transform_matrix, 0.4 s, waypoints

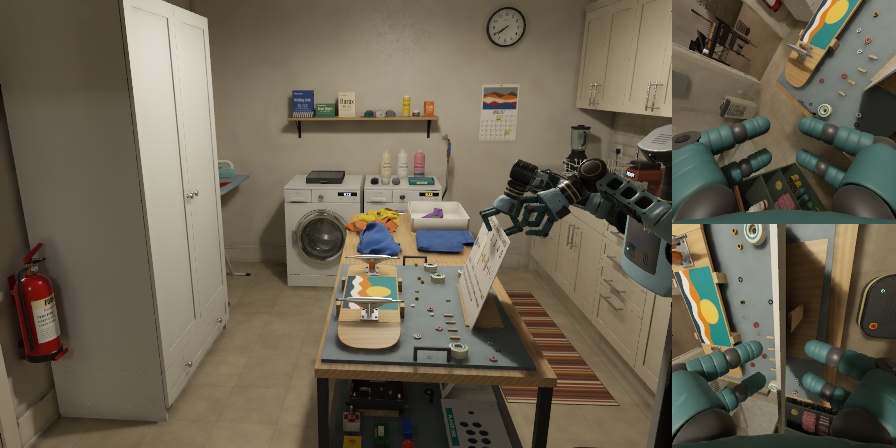R 523 -107 266, 33 -1 -94, -94 4 -33, 36, tips 19 -26 110, 19 26 110, -19 26 110, -19 -26 110. L 541 230 386, 79 0 -61, -52 -54 -67, 24, tips 19 20 109, 19 -20 109, -19 -20 109, -19 20 109. Base. Camera 872 1510 738, 10 -96 -26, -99 -11 -1
right matrix: -0.043 -0.942 0.334 0.523 -0.999 0.041 -0.012 -0.107 -0.002 -0.334 -0.942 0.266; gripper: 0.036; thumb: 0.019 -0.026 0.110; index: 0.019 0.026 0.110; middle: -0.019 0.026 0.110; ring: -0.019 -0.026 0.110
left matrix: 0.330 -0.518 0.789 0.541 -0.844 -0.537 0.000 0.230 0.424 -0.666 -0.614 0.386; gripper: 0.024; thumb: 0.019 0.020 0.109; index: 0.019 -0.020 0.109; middle: -0.019 -0.020 0.109; ring: -0.019 0.020 0.109
base: 0.000 0.000 0.000

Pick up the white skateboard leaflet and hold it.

right matrix: -0.040 -0.940 0.338 0.523 -0.999 0.037 -0.014 -0.107 0.000 -0.338 -0.941 0.266; gripper: 0.028; thumb: 0.019 -0.022 0.109; index: 0.019 0.022 0.109; middle: -0.019 0.022 0.109; ring: -0.019 -0.022 0.109
left matrix: 0.336 -0.516 0.788 0.541 -0.841 -0.542 0.004 0.231 0.425 -0.663 -0.616 0.386; thumb: 0.019 0.021 0.109; index: 0.019 -0.019 0.109; middle: -0.019 -0.019 0.109; ring: -0.019 0.019 0.109
base: 0.000 -0.001 0.000
